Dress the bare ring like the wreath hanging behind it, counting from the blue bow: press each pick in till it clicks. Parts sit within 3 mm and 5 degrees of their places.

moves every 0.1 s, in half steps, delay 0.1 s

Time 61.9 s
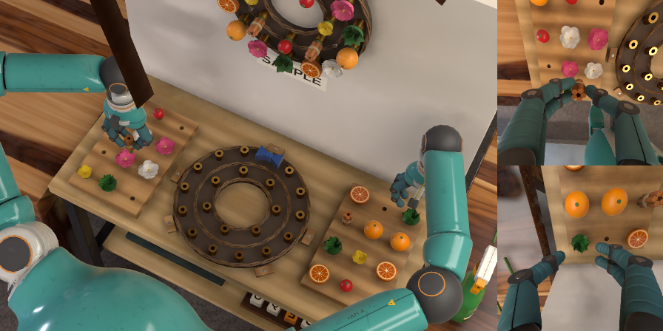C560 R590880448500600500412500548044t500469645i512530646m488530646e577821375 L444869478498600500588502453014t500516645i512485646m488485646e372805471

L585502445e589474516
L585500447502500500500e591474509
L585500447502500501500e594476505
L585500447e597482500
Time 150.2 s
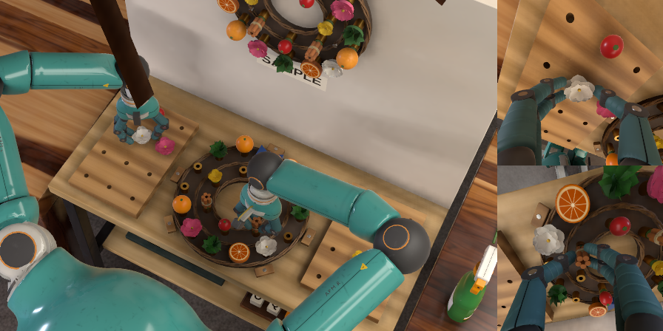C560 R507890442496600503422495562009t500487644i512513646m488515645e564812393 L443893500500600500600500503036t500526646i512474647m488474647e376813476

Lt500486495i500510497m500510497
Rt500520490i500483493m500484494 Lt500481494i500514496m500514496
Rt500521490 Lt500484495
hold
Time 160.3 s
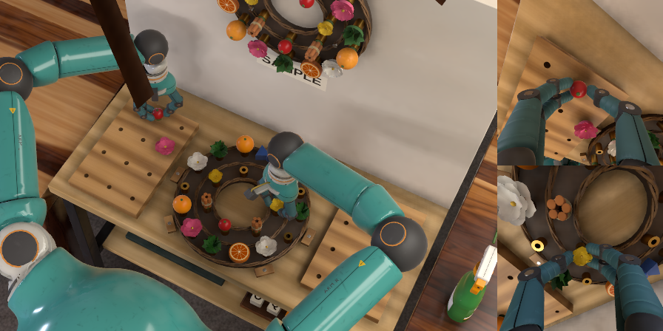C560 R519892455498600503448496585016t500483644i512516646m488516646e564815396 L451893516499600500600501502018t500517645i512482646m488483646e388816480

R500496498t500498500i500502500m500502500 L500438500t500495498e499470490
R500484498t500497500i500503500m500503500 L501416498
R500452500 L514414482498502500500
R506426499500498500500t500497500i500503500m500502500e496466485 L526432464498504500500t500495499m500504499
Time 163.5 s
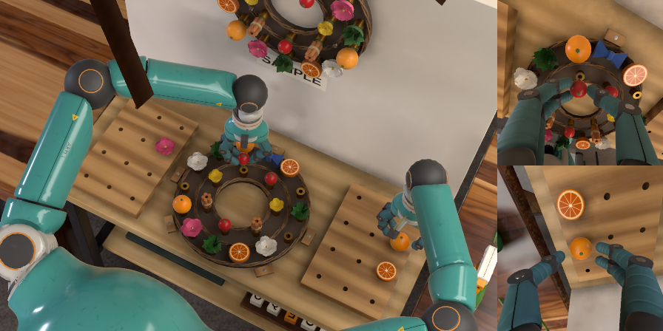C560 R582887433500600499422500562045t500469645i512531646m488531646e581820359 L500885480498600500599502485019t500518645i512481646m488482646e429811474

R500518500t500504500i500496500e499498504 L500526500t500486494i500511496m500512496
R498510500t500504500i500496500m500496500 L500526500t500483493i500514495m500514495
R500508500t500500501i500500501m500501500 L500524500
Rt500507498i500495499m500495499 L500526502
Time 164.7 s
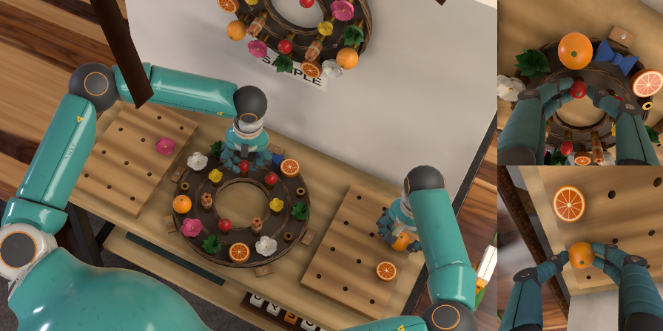C560 R582889433500600499422500562030t500477645i512524646m488524646e580819359 L500892480498600500599502485017t500517644i512483645m488484646e430814475

R496416499t500506499i500494499m500495499 L498482500t500503500i500497500m500497500
R474416503t500505499i500495499 L498452500i500497500m500497500
R446432506i500496499m500496499 L496426501t500503500i500496500m500496500
R421462508t500504499m500497499e489476515 L475432506t500505500m500495500
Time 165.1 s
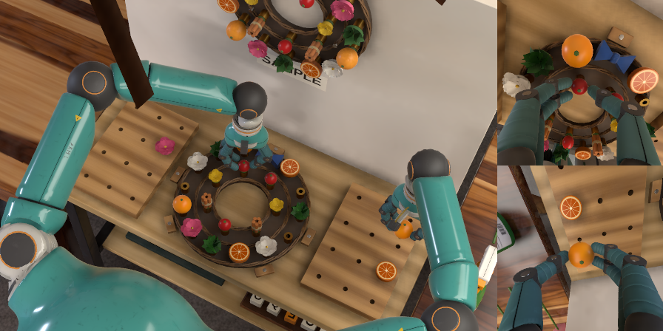C560 R578872433499600500422500562031t500476645i512524647m488524646e579814359 L500885480498600500599502485023t500520645i512479646m488481646e428810474

R406488512t500503499i500497499m500498499e489480519 L451454517t500506501i500496501m500495501e447468503
R398500514m500499500e490486525 L426478525t500509501i500493501m500492501
R398502512t500502500i500498500e490488532 L410492529500500498500i500493501
R398500512t500504499i500497499m500498500e487486536 L405500531m500495500
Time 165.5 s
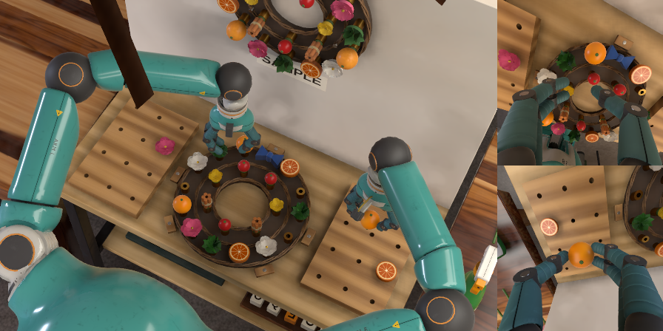C560 R558869435500600500422500562031t500476645i512524647m488525646e576810365 L488876484499600500599501485037t500528645i512474646m488474647e413805476

R398500514500500502500m500497499e484484541 L405500531
R400502511e479484547 L405500531
R402502513t500503499e478486549 L409502530500500500500m500499500
R418510509m500498500e479490545 L422510524
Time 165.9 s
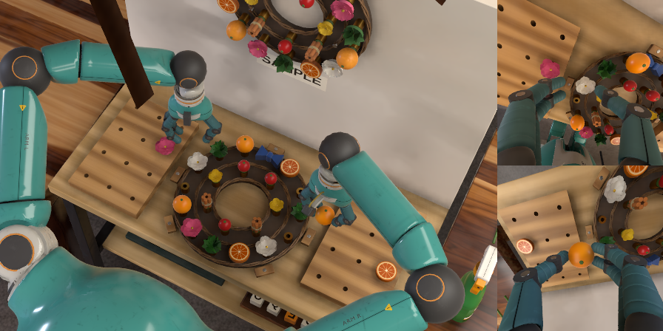C560 R536869438500600500422500562031t500476645i512524646m488524646e572807375 L467876491500600500599500485043t500531646i512470647m488470647e392805477

R440516507 L443516519
R470524504t500504499 L471524509498500500500
R492528502m500497499 L492528502
R500524500 L500524500500500500500
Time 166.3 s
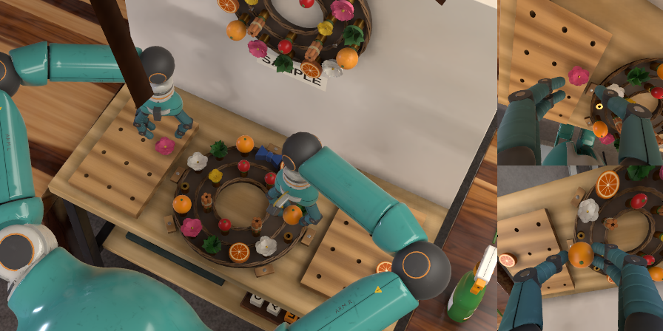C560 R525873439499600500422500563031t500475645i512524646m488525646e570807380 L456880494500600499599500485044t500531646i512470647m488470647e385808477

R502514500 L500514500
hold
hold
R500500500
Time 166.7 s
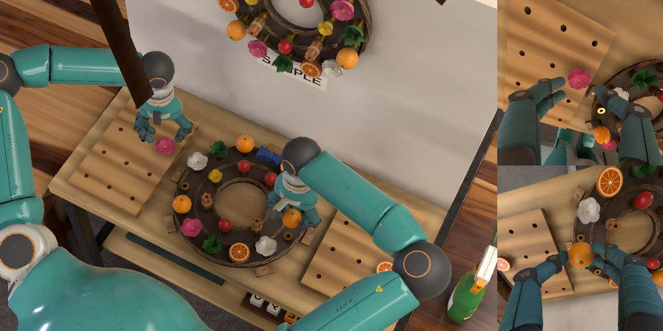C560 R525876439499600500422499563031t500475645i512524646m488524646e570808380 L456883494500600500599500485044t500531646i512470647m488470647e385808477

hold
R500504500 L500502500
R497518497 L500518500
R497534495500500502500 L500536500
R499540496 L500540500
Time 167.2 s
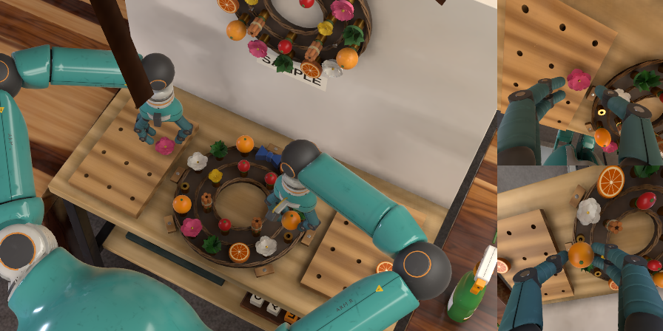C560 R524880439499600500422499562031t500475645i512524646m488524646e571810381 L456887494500600500599500485044t500531646i512470647m488470647e386810478

R500536500t500507498i500495499m500496499 L502534500t500496500i500504500m500504500
R500532500t500514496i500490498m500490498 L500526500t500495500i500505500m500505500
R500528500t500521492i500484495m500485495 L500518500t500495500i500505500m500505500
R500524500t500521492i500483495m500484495e499502504 L500512500t500499500i500501500m500501500
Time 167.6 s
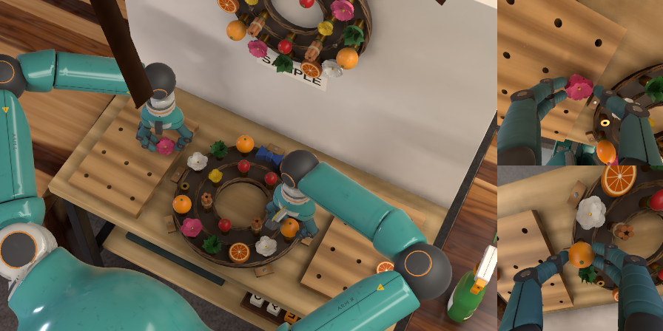C560 R524887439498600500422499563029t500477645i512523647m488524646e571813382 L456893493500600500599500485035t500527646i512474647m488474647e386812479

R498524500 L500506500t500493498i500505499m500505499
R498524500t500518493i500484495 Lt500486496i500510497m500510497
R500526500t500517494i500485496m500486496 Lt500482494i500514496m500514496
R500526500500500500500i500486496m500487497 L500502502t500485495i500512497m500512497
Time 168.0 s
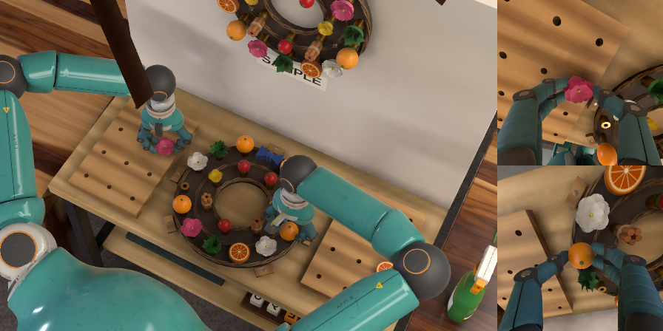C560 R524890439498600501422498562028t500477645i512523646m488523645e571813383 L456893493500600500599500485030t500523645i512476646m488476646e387812479

R500522500t500519494i500485496m500486497 Lt500487496
R502514500t500521492i500484495m500485496 Lt500489497i500510498m500510498
R502508500t500516495i500488497m500489497 L502498501t500490497i500508498m500508498
R500504500t500505498i500496499m500496499 L500486502t500491497i500507498
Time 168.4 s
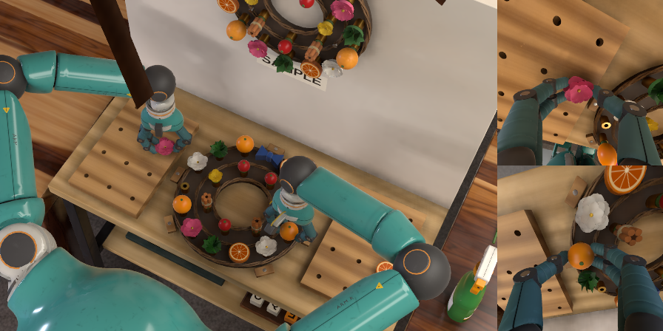C560 R524890439498600501422498562028t500477645i512522646m488523646e571814383 L456893493500600500599500485030t500524645i512477646m488477646e387813479

R500500500t500499500i500501500m500501500 L500468502t500492498i500506499m500506499
R500494500t500498500i500502500m500502500 L500438500t500493498
R502482500t500497500i500503500m500503500 L505416497i500505499m500505499e496464485
R500450500t500497500i500503500m500503500 L524416490t500494498
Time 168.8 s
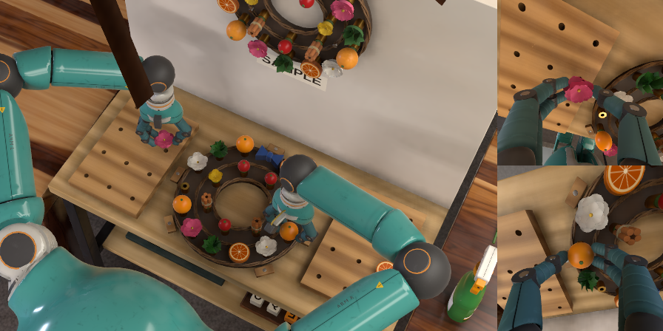C560 R524888439498600500422499562034t500474645i512525646m488525646e571813382 L456881494500600500599500485030t500524645i512476647m488476647e385808477

R503428497t500497500i500504500m500503500 L548432479t500495499i500505499
R520442491t500496500i500505500m500504500 L573464471i500504499m500504499
R539466484t500496500i500505500m500505500 L590490466t500495499
R558486475t500495501i500505501m500505501e518498450 L596502463e592490495
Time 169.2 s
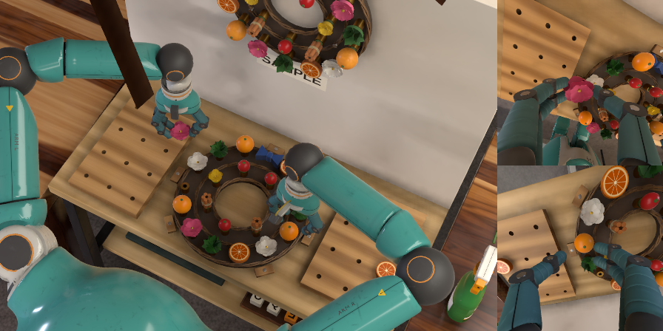C560 R528876437498600500422498562043t500470645i512530646m488529646e572809376 L471872488500600499599500485031t500524645i512476647m488476647e398804476

R569496470e520502441 L593500461t500496499i500503499
R573500469i500502500 L593498461m500503499
R574502468500500498500m500501500 L596500463
R574502468 L594504463
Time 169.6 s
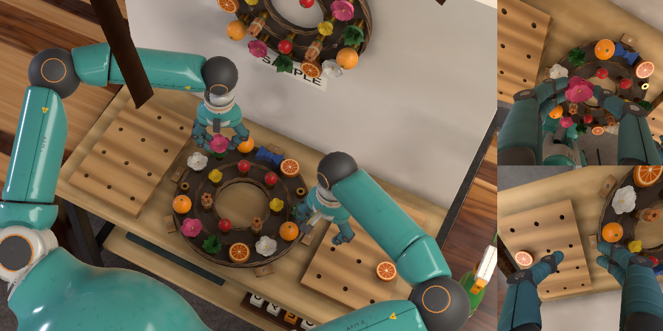C560 R544876430499600500422499562049t500466646i512533647m488532647e577811363 L492872480500600499599500485031t500524645i512476647m488476647e419803474

R574500468 L594500463
R572500467 L594500463t500495499i500504499m500504499
R573500469 L593500461
R573500469 L593502461
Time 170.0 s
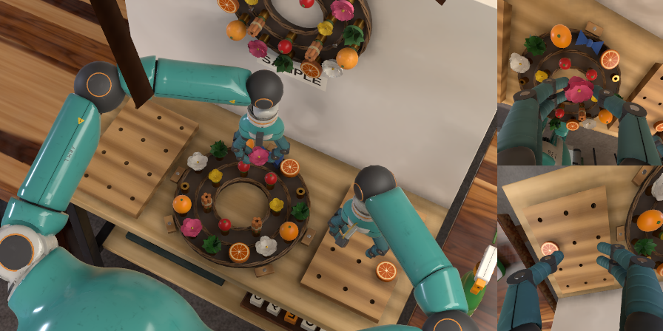C560 R560876423499600500422499562049t500466646i512533646m488533647e580814351 L513872472500600499599500485031t500524646i512476647m488476647e439807467

R571502469 L592502464
R559508474e500504467 L577508470
R544516480498500499500 L557516479
R523524492 L529524491
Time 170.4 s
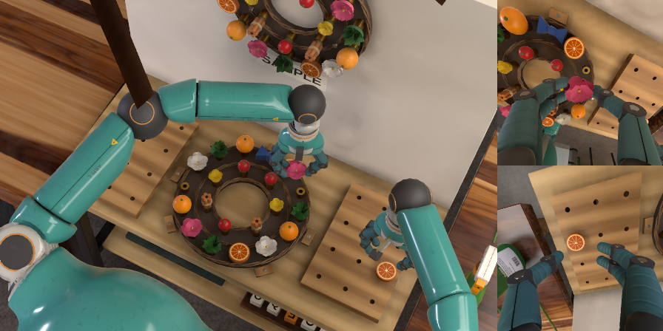C560 R573878417499600500422499562049t500466646i512533646m488533647e580816343 L530874466500600499599500485031t500524646i512476647m488476647e456813457

R506528499 L510528498t500496498i500503499m500503499
R500522500 L500522502
R498512500 L500512500t500496499
R498506500 Lt500494499i500504499m500505499
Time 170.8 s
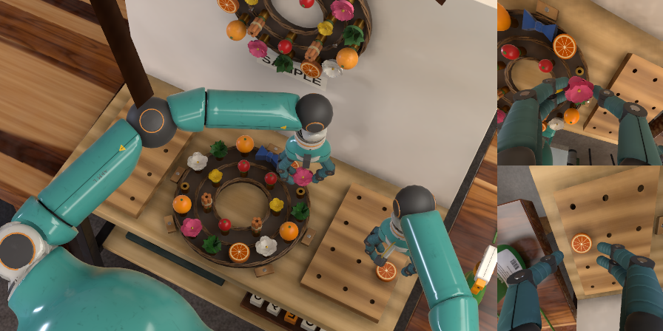C560 R574882417499600499422500562049t500466646i512533646m488533647e580817344 L531878465500600499599500485031t500524645i512476646m488476646e457815457

L498502500t500491497i500507498m500507498
Lt500490497
hold
R500502500 L500502502t500492498
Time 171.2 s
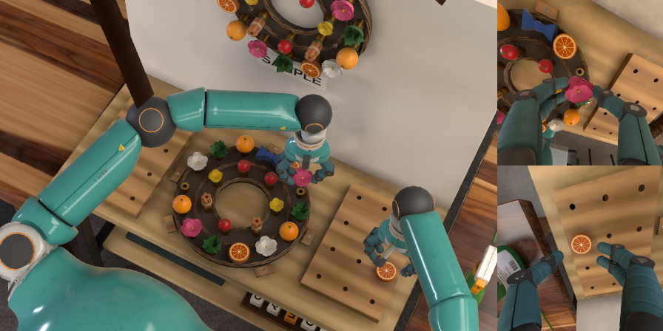C560 R574883417499600499422500562049t500466646i512533646m488533647e580817344 L531879465500600499599500485030t500524645i512476646m488476646e457815457

R500520500 L500518508e502504500
R500538500 L501534512
R500542500 L502538510i500506499
R500534500 L501536504t500490497i500508498m500508498
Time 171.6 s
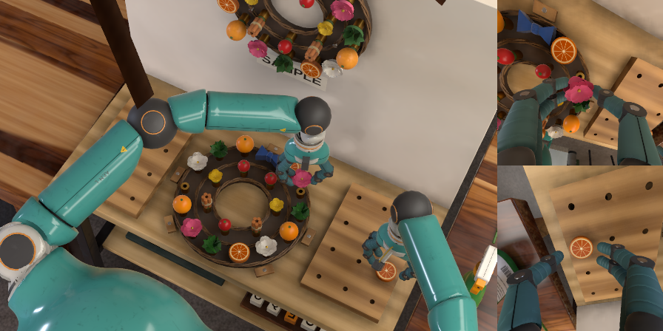C560 R574889417500600499422500562049t500466646i512533646m488533647e581819344 L531884467500600499599500485030t500524645i512476646m488476646e457818458

R500526500 L500532500t500482494i500514496m500514496
R500518500 L500528500t500476490i500519494m500519494
R500512500 L500526500
R500508500t500505500i500496500m500496500 L498526500
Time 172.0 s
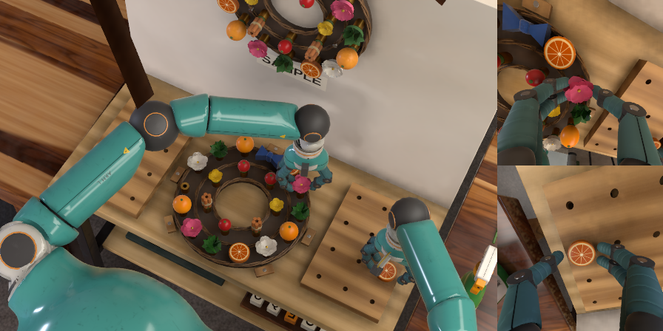C560 R574893417500600499422500562049t500466646i512533646m488533647e581820345 L531891467500600499599500485029t500523645i512477646m488477646e458821458

Ri500495500m500495500 L498524500t500478491i500517494m500518494
Rt500506500m500495500 L499524502500500502500t500479492
Ri500495500m500496500 L499524502
Rt500506498i500496499m500496499
